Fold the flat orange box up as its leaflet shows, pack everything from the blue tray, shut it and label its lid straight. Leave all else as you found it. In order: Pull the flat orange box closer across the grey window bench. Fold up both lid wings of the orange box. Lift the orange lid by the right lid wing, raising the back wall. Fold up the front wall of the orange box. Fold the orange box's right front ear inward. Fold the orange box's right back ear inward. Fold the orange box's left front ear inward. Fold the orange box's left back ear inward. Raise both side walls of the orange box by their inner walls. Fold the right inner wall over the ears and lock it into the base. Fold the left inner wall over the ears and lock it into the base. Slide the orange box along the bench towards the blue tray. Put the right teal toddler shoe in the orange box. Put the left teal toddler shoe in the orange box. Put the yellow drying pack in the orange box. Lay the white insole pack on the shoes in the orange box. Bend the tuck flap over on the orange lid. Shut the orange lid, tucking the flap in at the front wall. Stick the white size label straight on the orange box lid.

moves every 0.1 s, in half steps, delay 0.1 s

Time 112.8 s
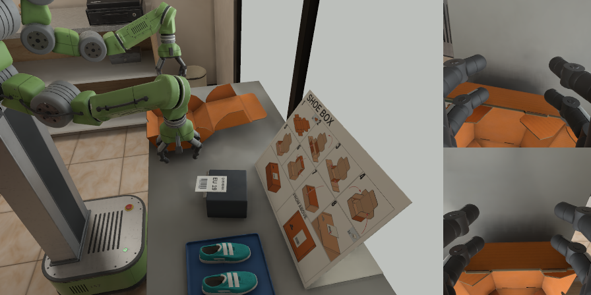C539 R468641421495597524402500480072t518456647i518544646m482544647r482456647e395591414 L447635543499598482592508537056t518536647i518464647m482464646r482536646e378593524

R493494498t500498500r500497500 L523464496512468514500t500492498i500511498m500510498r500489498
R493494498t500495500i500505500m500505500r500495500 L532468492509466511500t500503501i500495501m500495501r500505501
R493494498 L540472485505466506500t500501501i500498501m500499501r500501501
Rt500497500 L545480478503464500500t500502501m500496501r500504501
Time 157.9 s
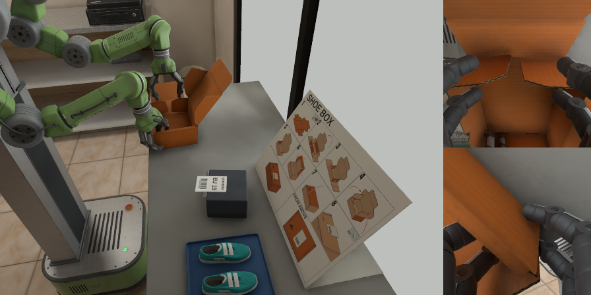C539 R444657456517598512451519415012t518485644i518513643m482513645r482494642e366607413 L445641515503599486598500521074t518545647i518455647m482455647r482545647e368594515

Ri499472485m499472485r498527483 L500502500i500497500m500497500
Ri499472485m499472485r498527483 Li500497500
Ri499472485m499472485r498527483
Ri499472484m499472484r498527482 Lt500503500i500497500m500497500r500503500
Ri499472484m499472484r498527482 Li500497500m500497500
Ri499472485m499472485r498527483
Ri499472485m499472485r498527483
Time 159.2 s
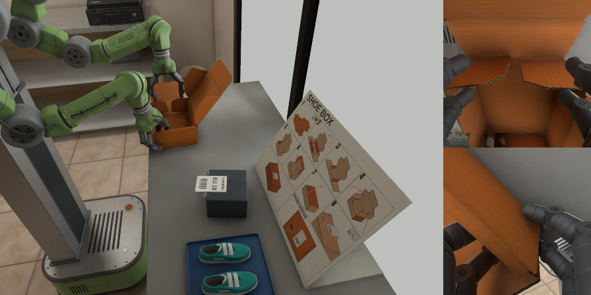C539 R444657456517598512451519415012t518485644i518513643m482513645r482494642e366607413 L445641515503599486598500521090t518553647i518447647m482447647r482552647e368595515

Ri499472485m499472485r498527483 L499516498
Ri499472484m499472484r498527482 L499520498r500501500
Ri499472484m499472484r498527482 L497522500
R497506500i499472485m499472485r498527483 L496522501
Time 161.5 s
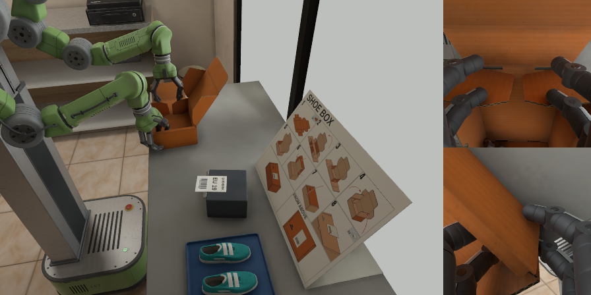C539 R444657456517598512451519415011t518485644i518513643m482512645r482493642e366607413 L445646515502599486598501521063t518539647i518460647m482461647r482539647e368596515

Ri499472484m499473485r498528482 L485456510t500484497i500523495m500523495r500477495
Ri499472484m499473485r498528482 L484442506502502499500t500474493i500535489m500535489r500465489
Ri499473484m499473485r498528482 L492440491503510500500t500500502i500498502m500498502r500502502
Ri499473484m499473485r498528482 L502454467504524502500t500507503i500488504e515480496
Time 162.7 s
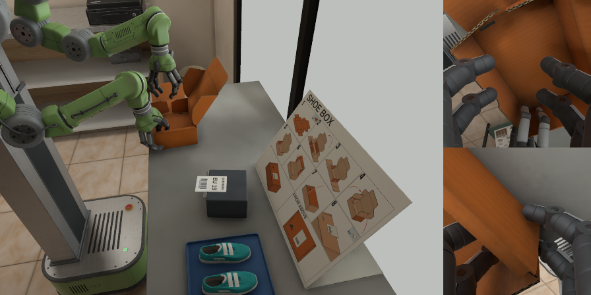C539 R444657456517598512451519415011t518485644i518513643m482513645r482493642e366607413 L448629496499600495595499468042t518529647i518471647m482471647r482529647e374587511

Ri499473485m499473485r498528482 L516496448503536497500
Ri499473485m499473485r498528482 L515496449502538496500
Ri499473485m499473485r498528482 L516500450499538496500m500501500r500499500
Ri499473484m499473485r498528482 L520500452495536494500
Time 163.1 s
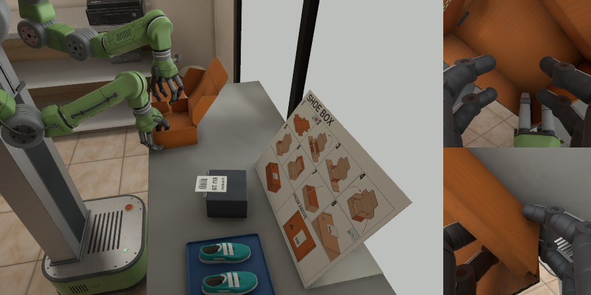C539 R444657456517598512451519415011t518485644i518513643m482512645r482493642e366607413 L452628485500600498582499443040t518528647i518472647m482471647r482529647e379585507

Ri499473484m499473485r498528482 L521504454494536492500
Ri499473485m499473485r498528482 L521506456491536492500
Ri499473485m499473485r498528482 L522508458490534491500
Ri499473485m499473485r498528482 L522508458488534492500
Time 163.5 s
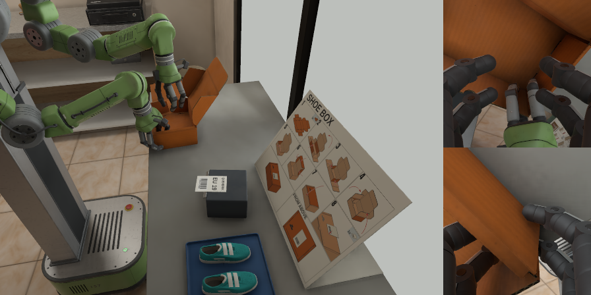C539 R444657456517598512451519415011t518485644i518513643m482512645r482493642e366607413 L457629475503600492564492424040t518528647i518472647m482472647r482528647e384585504

Ri499473485m499473485r498528482 L522508458488534492500
Ri499473485m499473485r498528482 L524510460488534492500
Ri499473485m499473485r498528482 L524510460487534490500
Ri499473485m499473485r498528482 L524508460487534490500
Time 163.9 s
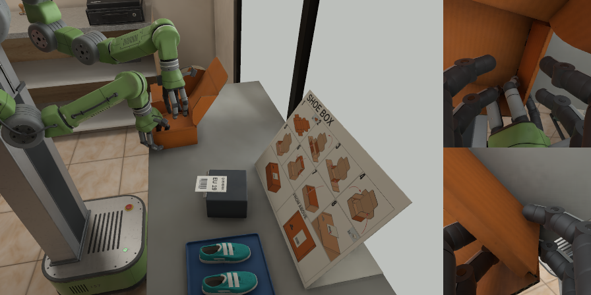C539 R444657456517598512451519415011t518485644i518513643m482512645r482493642e366607413 L462632466505599484542483411040t518528647i518472647m482472647r482528647e388586501

Ri499473485m499473485r498528482 L520516465488530492500t500499500i500501500
Ri499473485m499473485r498528482 L516532476491522495500
Ri499473485m499473485r498528482 L510544487495512497500t500498499i500503499m500503499r500497499
Ri499473485m499473485r498528482 L505550496t500494499i500509498m500510498r500491498
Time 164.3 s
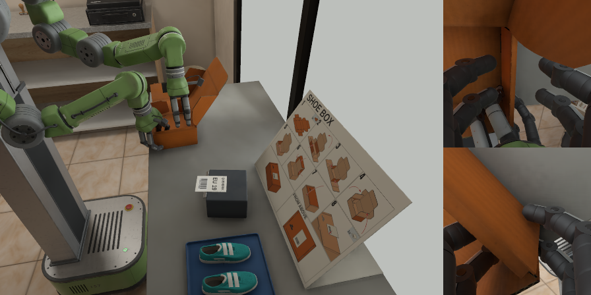C539 R444657456517598512451519415011t518485644i518513643m482512645r482493642e366607413 L466637459505597476523475406039t518528647i518473647m482472647r482528647e392588500

Ri499473485m499473485r498528482 L500548500499502498500t500496500i500504500m500504500r500496500
Ri499473485m499473485r498528482 L498544501t500493499i500510498m500510498r500490498
Ri499473485m499473485r498528482 L498538501t500500501i500500501m500500501r500501501
Ri499473485m499473485r498528482 L498536501t500499500i500502500m500502500r500499500
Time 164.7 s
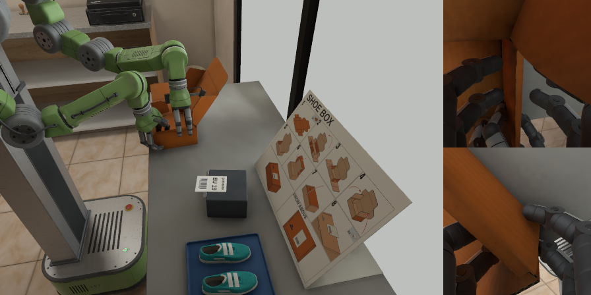C539 R444657456517598512451519415011t518485644i518513643m482512645r482493642e366607413 L467647458505597475521475406025t518521646i518481645m482481645r482520645e392592500

Ri499473485m499473485r498528482 L498528501t500490497i500513496m500513496r500488496
Ri499473485m499473485r498528482 Lt500498500i500500501m500500501r500500501
Ri498473485m499473485r498528482 Lt500496499i500506499m500506499r500494499
Ri498473485m499473485r498528482 Lt500504502i500493503m500493503r500506503
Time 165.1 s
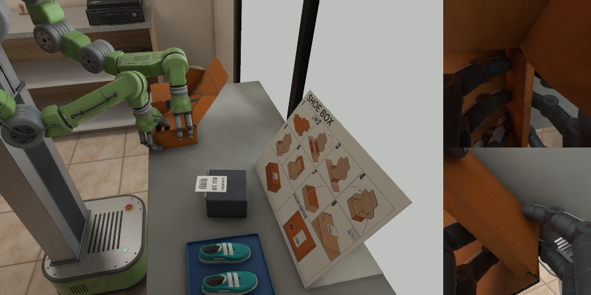C539 R444657456517598512451519415011t518485644i518513643m482512645r482493642e366607413 L467651458505597475521474406015t518517645i518486645m482486645r482515645e391594500

Ri498473485m499473485r498528482 Lt500498501i500502501m500502501r500498501
Ri498473485m499473485r498528482 Li500502501m500502501
Ri498473485m499473485r498528482 Lt500496500i500504500m500504500r500496500
Ri498473485m499473485r498528482 Lt500496500i500505500m500505500r500496500
Rt501520489i498473485m499473485r498528482 Lt500496500i500505500m500504500r500496500
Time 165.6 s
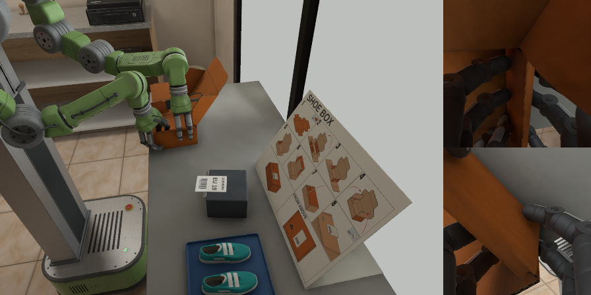C539 R444657456517598512451519415011t518485644i518513643m482512645r482493642e366607413 L467651458505597475522474406012t518515646i518487646m482487646r482514646e391594500

Ri498473485m499473485r498528482 Lt500496500i500505500m500505500r500496500
Ri498473485m499473485r498528483 Lt500496500i500499500m500499500r500501500
Ri498473485m499473485r498527483 Lt500491496i500514493m500514493r500487494
Ri498473485m499473485r498528483 Lt500482490i500528484m500527484r500473485
Ri498473485m499473485r498528482 Lt500475485i500537475m500537476r500464477
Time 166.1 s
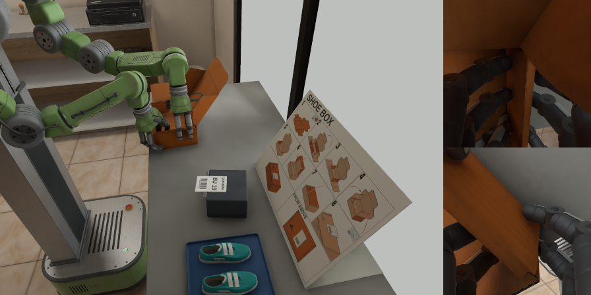C539 R444657456517598512451519415011t518485643i518513643m482512645r482493642e366607413 L467651458505597475522474406006t518511647i518489647m482489647r482512646e391594500

Rt501519490i498473485m499473485r498528482 L500500500t500476486i500535477r500466478
Ri498472485m499473485r498528482 Li500534478m500534478
Ri498472485m499473485r498528482 Lr500466479
Ri498473485m499473485r498528482
Ri498473485m499473485r498528482
Ri498473485m499473485r498528482
Ri498473485m499473485r498528482
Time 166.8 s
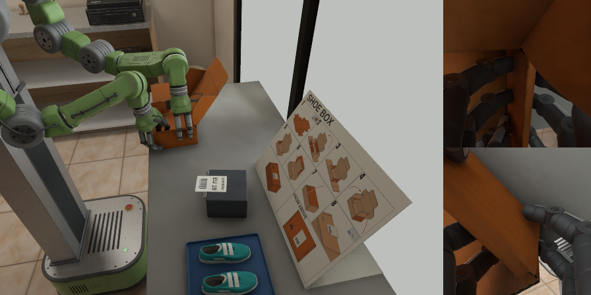C539 R444657456517598512451519415011t518486643i518513643m482512645r482493642e366607413 L467652458505597475521475406003t518510646i518491645m482491645r482510645e391594500

Ri498473485m499473485r498528482
Ri498473485m499473485r498528482
Rt500510496i499485494m499485494r499515493
R497502500t500499500i500499500m500499500r500501500
R494492499500496497500i500501500m500501500r500499500
R493478501501488494500t500499500i500502500m500502500r500499500e489486493 Le500502500
R491462505501482492500t500499500i500502500m500502500r500499500
R490454506499480490500t500498500i500502500m500503500r500499499 Lt500476486i500534479m500533480
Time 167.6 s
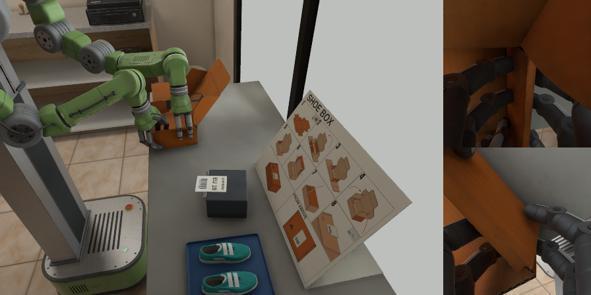C539 R444654456518597513456520413016t518484644i518515644m482515646r482489644e365606413 L467651458505597475522475406003t518510646i518491645m482491645r482510645e391594500

R490456506499484490500t500491501i500509501m500512500r500488501
R495460507501490492500t500491502i500511502m500513501r500484502
R501470507502496493500i500512502m500510501r500483502
R508486506t500496502i500507502r500491502
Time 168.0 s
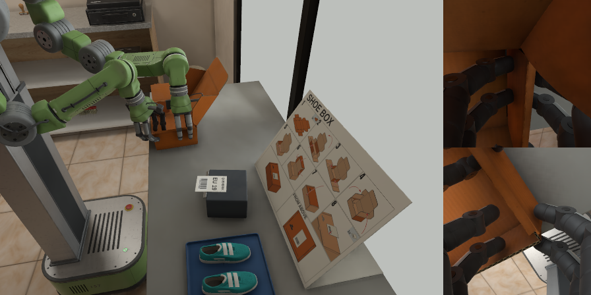C539 R443646457524596515466523409034t518475645i518525645m482526646r482477645e362604411 L467651458505597475522475406003t518510646i518491645m482491645r482510645e392594500

R514494504i500501501r500498501
R517498504
R511498504
R507498502m500498500
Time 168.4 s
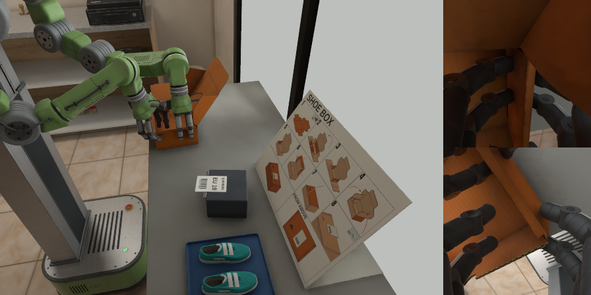C539 R445645458524596515466523409040t518472647i518529647m482530647r482472647e364604412 L468651459505597475522475406003t518510646i518491645m482492645r482511645e392594500

R499496498
R485492494m500495500
R481478493499496498500i500499500r500501500
R486458493497494503500
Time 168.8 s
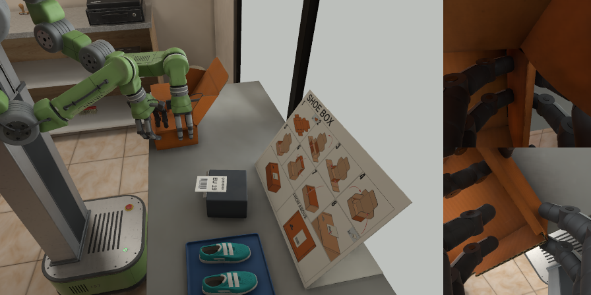C539 R444644457524596515466523409040t518472647i518528647m482528647r482472647e364604412 L467651458505597475522475406003t518510646i518491645m482492645r482511645e392594500

R496454493497486505500t500501500i500498500r500501500
R507468489496478508500r500501500
R511484485496472511500r500501500
R513496481496470511500r500501500
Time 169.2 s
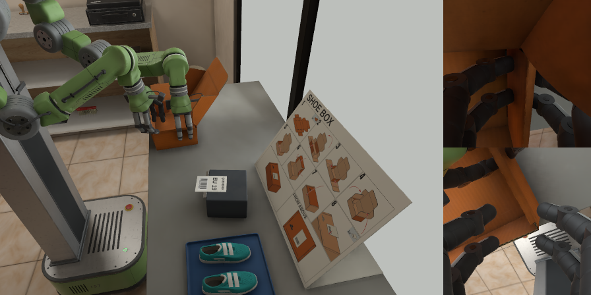C539 R444636455518597516477520405037t518473647i518527647m482527647r482473647e366600413 L467651458505597475522475406003t518510646i518491645m482491645r482511645e391594500

R515504480496468511500t500501500i500499500m500499500r500501500
R515508480496468511500r500501500
R515506480496468508500t500503499i500496499m500497499r500504499
R515506480496468508500t500501500i500499500m500499500r500501500
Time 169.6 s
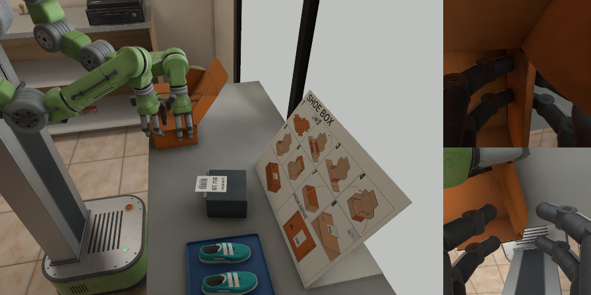C539 R447637451506599516498516401036t518474647i518526647m482526647r482474647e372597416 L467651458505597475522475406003t518510646i518491645m482491645r482510645e391594500

R511504485496474508500
hold
hold
hold
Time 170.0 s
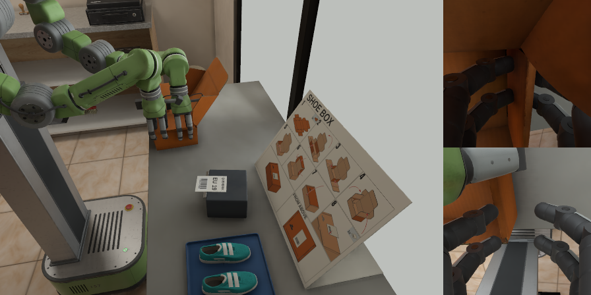C539 R449638448499599515512515402034t518475647i518525647m482525647r482475647e377594418 L467652458505597475522475406003t518510646i518491645m482492645r482511645e391594500

Lt500475485r500465478
R497500500
R499508498
R500514497500498500500
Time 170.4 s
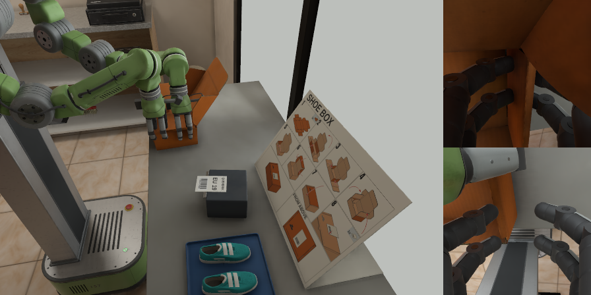C539 R449638448500599515512514402034t518475647i518525647m482525647r482475647e377594418 L467651458505597475522475406003t518510646i518491645m482491645r482510645e391594500

R502516499
R500516500
R497516500
R497522500
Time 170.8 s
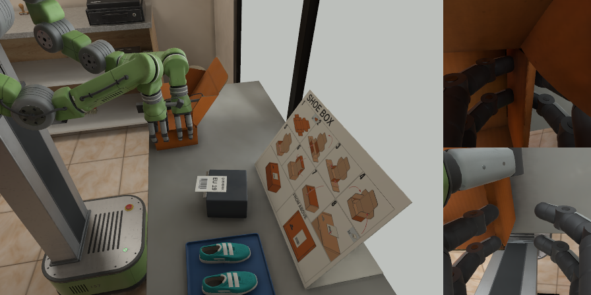C539 R449641448500599515513515402033t518476646i518525647m482525647r482475646e377595418 L467652458505597475522475406003t518510646i518491645m482491645r482510645e391594500

R496526501
R496530501t501499501 Li500533479m500532480
R496530498
Rt502497503
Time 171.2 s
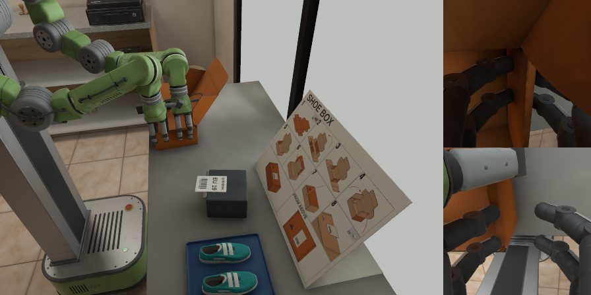C539 R449642448501599517513517402032t518477645i518525647m482525647r482475646e376596418 L467652458505597475522475406003t518510646i518491646m482491645r482510645e392594500

Rt501496502i500498499m500498499r500501500
Rt501501501i500493498m500493498r500506499
Rt501502500i500491497m500491497r500509498 Lt500477487i500530483m500529484r500468481
Ri500493498m500493498 Lt500481489i500525487m500524488r500473485
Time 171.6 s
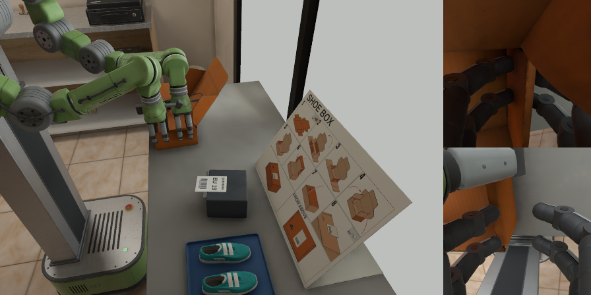C539 R449642448501598518513517402028t518477644i518521645m482521645r482476646e376597417 L467652458505597475522475406003t518510646i518491646m482491645r482510645e392594500

Lt500484491i500521490m500520491r500477488
Rt500502501i500498500m500498500 L497500500t500486493i500518492m500517493r500480490
Lt500487493i500516492m500515493r500482491
Lt500488494i500515493m500514494r500483492
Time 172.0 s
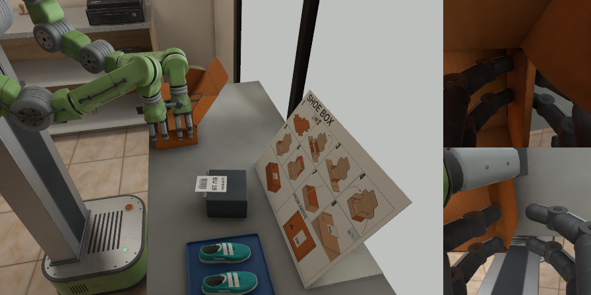C539 R449642449501598518513517402021t518478643i518516644m482516644r482478645e376597417 L467652458505597475522475406004t519511646i518490646m482491646r482511646e392594500

Lt500489494i500514494m500512495r500484493
Rt501500502i500501501m500502501r500504500 Lt500489495i500513495r500485494
Rt501499502i500503501m500503501r500503500 Li500512495m500511496
Rt501498503i500504502m500504502r500501501 Lt500490495m500510496r500486493
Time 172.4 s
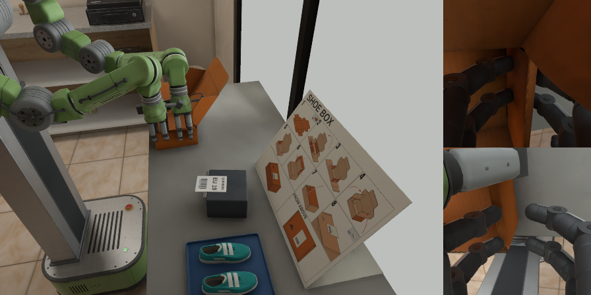C539 R449642448501598517513517402021t518479643i518516645m482516644r482478645e376597418 L467652458505597475522475406005t519511646i518490646m482491646r482512646e392594500

Rt501498503i500504501m500504501 Li500512495r500486494
hold
Rt501498502r500502500
Ri500501500r500502500
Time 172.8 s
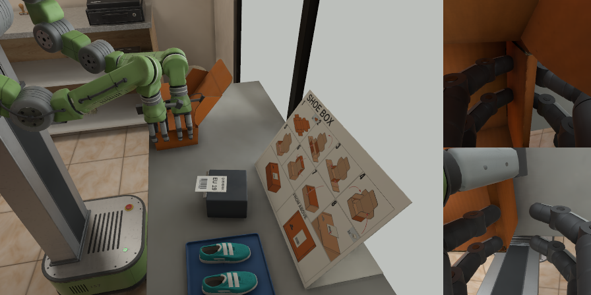C539 R449642448501598517513517402026t518477644i518520646m482520646r482477646e376597417 L467652458505597475522475406005t519511646i518490647m482490646r482511646e392594500

R496530495i500501500m500501500r500501500
R498536494 Li500512495
R498536494t501500502i500499500m500499500r500504500
Rt501502501i500495499m500495499r500508499
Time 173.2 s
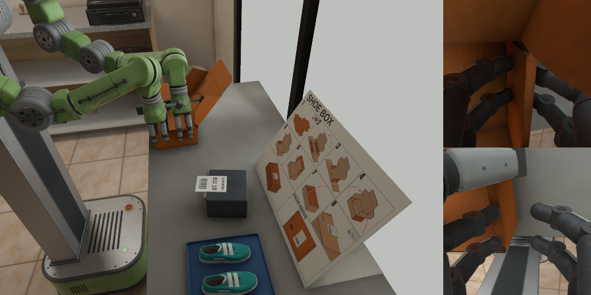C539 R449642448501598518514518403028t518477644i518521646m482521646r482475646e376597417 L467652458505597475522475406006t519511646i518490647m482490647r482511646e392594500

Rt501504501i500494498m500494498r500510498
hold
Rt501502501i500498499r500507499
Lt500491496i500512495m500510496r500487495
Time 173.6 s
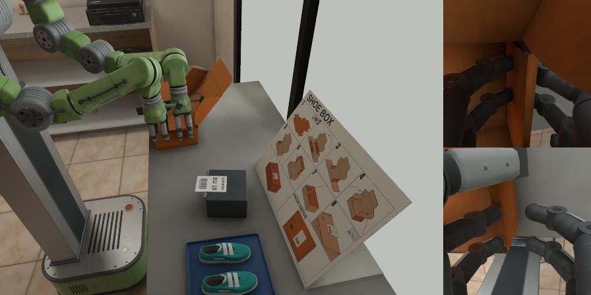C539 R449642448501598518514518403020t518479643i518515644m482516644r482478645e376597417 L467652458505597475522474406006t519511646i518490647m482490646r482512646e392594500

R496534493t501499502i500502501m500502501r500504500 Lt500496498i500506498m500505498r500494498
Ri500503502m500504502r500502501 Lt500501500i500499500m500499500r500499500
Rt500498503i500504502m500505502r500501501 Lr500501500
Rt500497503i500504501 Lt500501500i500498500m500498500r500501500
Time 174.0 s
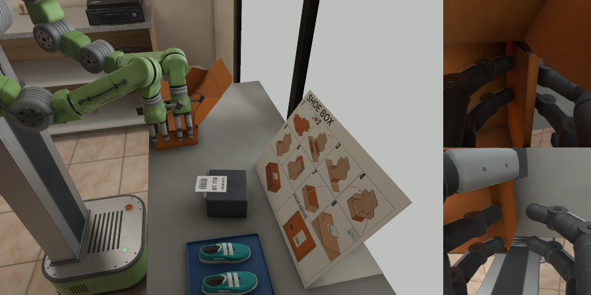C539 R449643448502598518514518403022t518479643i518517645m482518645r482478645e376597417 L467651458505597475522474406009t519513646i518489647m482489647r482513647e392594500

Rm500503501r500500501 Lt500501500i500498500m500498500r500501500
Rt501497503i500503500 L501502502t500503500i500496500m500496500r500502499
R496534495 Lt500510500i500489500m500489500r500509499
Rt501499502i500499499m500499499r500502500 Lt500511500i500488500m500488500r500513499
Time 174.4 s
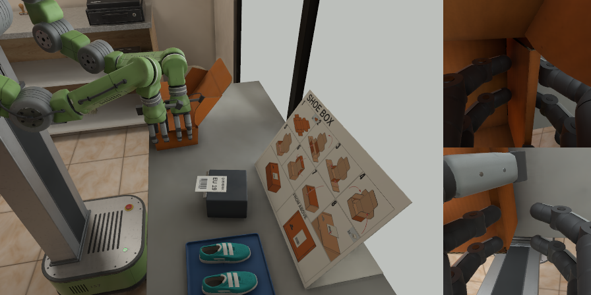C539 R449643448502598518513518402027t518478644i518521646m482521646r482477646e376597417 L466651459505597475521474406014t519516646i518486647m482486647r482516647e391594500

Rt500500502i500497499m500497499r500504500 Lt500507500r500510500
Rt500501501i500496499m500496498r500506499 Lr500504501
Rt500502501i500495499m500496499r500508499
Ri500497499
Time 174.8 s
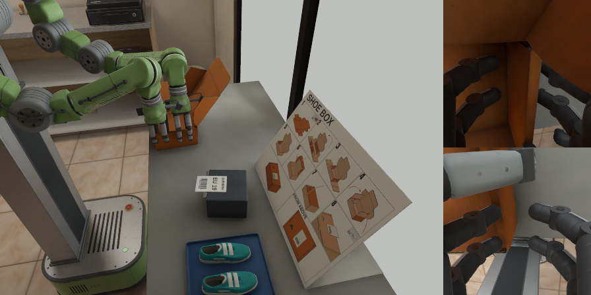C539 R449643448502598518513517402023t518479643i518518645m482518645r482477645e376597417 L466651459505597475521474406034t519525646i518475647m482476647r482526647e391594500

Rt500499503i500499500m500499500r500505500 Lr500499500
Rt500496504i500502501m500502501r500501501
Rt500493504i500503501m500503501r500498501
Rt500493505i500502501m500502501r500499501
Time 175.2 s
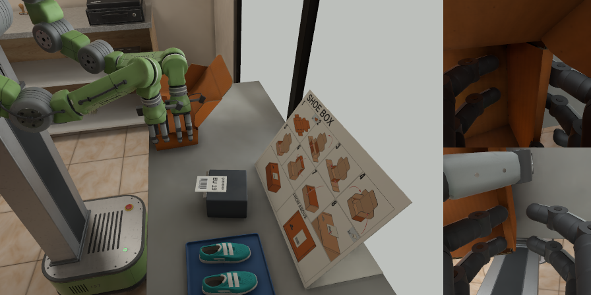C539 R450643448502598517513517402016t518485642i518517645m482518645r482481646e376597417 L467651458505597475521474406034t519525646i518475647m482475647r482525647e391594500

hold
Rm500501500
Rt500492504i500505500m500504500r500497500 L503502500
L506504501
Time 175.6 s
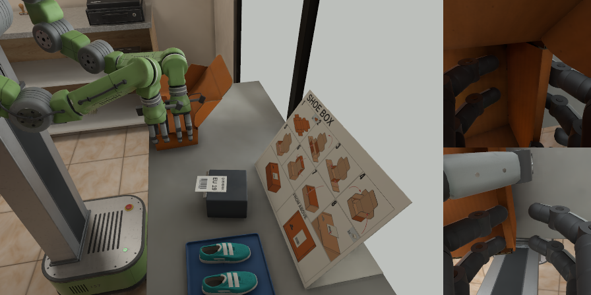C539 R450643448502599517513517402019t518484642i518519646m482519646r482480646e376597417 L466651458505597475521474406034t519525646i518475647m482475647r482525647e391594500

Rr500497500
Rt500495504i500498501m500499501r500501500
Rt500498503i500494500m500495500r500505499
Rt500503502i500489498m500490498r500511497
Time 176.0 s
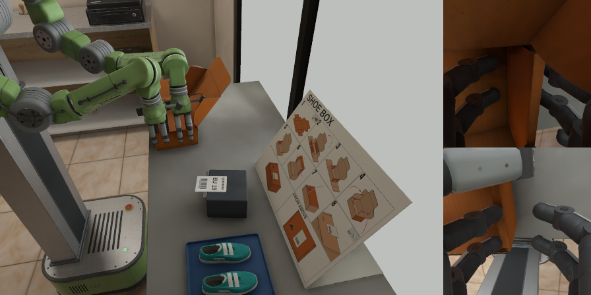C539 R449643448502598517513517402027t518479643i518522646m482522646r482476647e376597417 L467652459505597475522474406034t519525646i518475647m482475647r482525647e392594500

R496524495
R496504495t500500503i500496499m500496499r500508499
R492482496494504505500i500501500m500501500r500503500
R479474499497514503500i500502501m500502501r500501501
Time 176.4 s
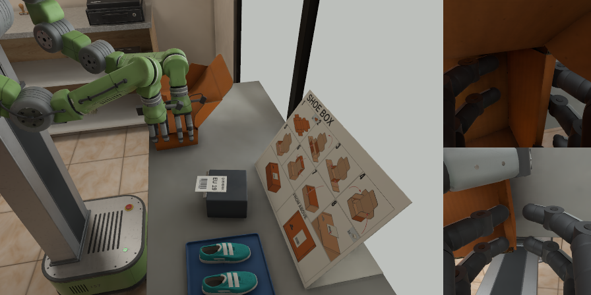C539 R449642447501599516512516402013t518484644i518513644m482514644r482483645e376597417 L467652459505597475522474406034t519525646i518475647m482475647r482525647e392594500

R465474498502524499500t500495501i500508501m500508501r500495500 L496490501t500501500m500499500
R453484497502530496500t500493501i500511502m500510502r500491501 L493462501
R453492497502530496500 L493436498i500499500r500501500
R472498497502520499500 L496424498500498500500
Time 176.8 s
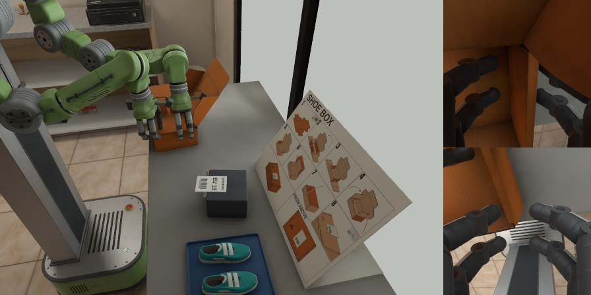C539 R442638447506599516495516401029t518477646i518522646m482522646r482479646e369596415 L467647458506597475522474406035t519526647i518475647m482475647r482525647e391593500

R492500499 L497430503501496502500i500500499r500500499
R501500502 L490446516508486504500r500499500
L480464529515476508500i500502500m500501500
L471478537516472510500t500496499i500507499m500507498r500494499
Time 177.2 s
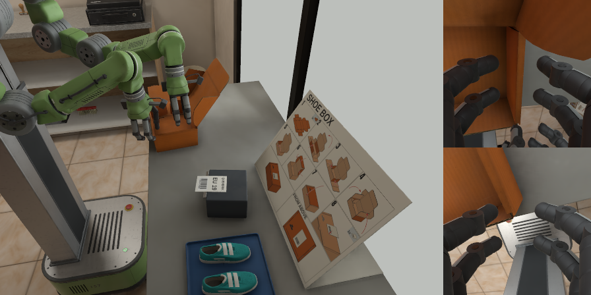C539 R441638447507598516489517402034t518475646i518525647m482525647r482476646e365597414 L466634461506598479529478407035t519526647i518475646m482474647r482525646e391588500

L470486538517470512500t500498500i500501500m500502500r500499500
L468490540519468510500t500495499i500506498m500507498r500493498
R503500503497496500500i500501500m500501500r500499500 L471490540519468510500t500500501i500498501m500499501r500501501
R517500512491486502500 L472492541517468512500
